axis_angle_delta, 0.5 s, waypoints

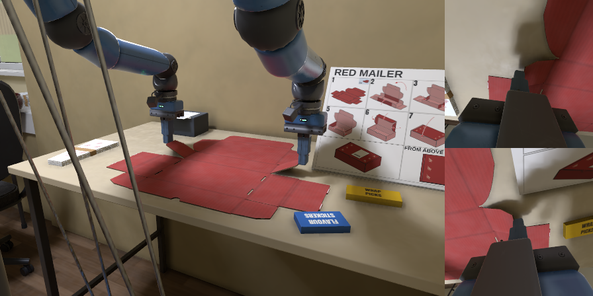R 573 -213 47, 0 -1 -100, -1 -100 1, 0. L 574 213 46, 0 1 -100, 0 -100 -1, 0. Base. Camera -215 -384 325, 85 44 -30, 46 -89 0

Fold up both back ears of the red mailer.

right position: 0.0 -1.2 -3.2; rotation: 0.98 0.14 0.15 0.8
left position: 0.0 1.1 -3.2; rotation: -0.77 0.28 -0.57 0.9; gripper: 0.0
base: 0.0 0.0 0.0
